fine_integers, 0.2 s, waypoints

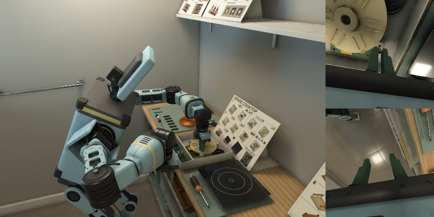R 351 -306 152, 0 1 -100, 100 4 0, 44. L 545 35 75, 1 0 -100, 31 -95 0, 8. Base. Camera 395 -1115 855, -5 91 -42, 100 3 -4
35109,-30644,15163,-21673,-22586,-88,4357,54505,3455,7482,31012,4986,84,782,0,0,0

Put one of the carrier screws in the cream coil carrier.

35114,-30636,15163,-21674,-22585,-86,4357,54562,3562,6781,31021,4987,-121,20,4,12,0
